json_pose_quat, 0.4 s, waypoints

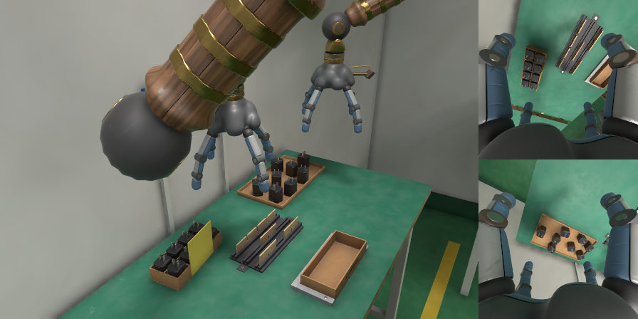R 656 -290 222, 0 0 -100, 0 100 0, 195, tips 0 -110 179, 109 0 179, 0 109 179, -109 0 179. L 566 154 232, 0 0 -100, 0 -100 0, 195, tips 0 110 179, 110 0 179, 0 -110 179, -110 0 179. Camera -131 642 682, 73 -52 -45, -60 -80 -4
{"right": {"position": [0.656, -0.290, 0.222], "rotation": [0.001, 0.000, -1.000, -0.001], "gripper": 0.195, "thumb": [0.000, -0.110, 0.179], "index": [0.109, 0.000, 0.179], "middle": [0.000, 0.109, 0.179], "ring": [-0.109, 0.000, 0.179]}, "left": {"position": [0.566, 0.154, 0.232], "rotation": [0.000, -1.000, 0.000, 0.001], "gripper": 0.195, "thumb": [0.000, 0.110, 0.179], "index": [0.110, 0.000, 0.179], "middle": [0.000, -0.110, 0.179], "ring": [-0.110, 0.000, 0.179]}}

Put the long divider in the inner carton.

{"right": {"position": [0.657, -0.291, 0.192], "rotation": [0.000, 0.000, -1.000, 0.000]}, "left": {"position": [0.568, 0.154, 0.202], "rotation": [0.000, -1.000, 0.000, 0.000]}}
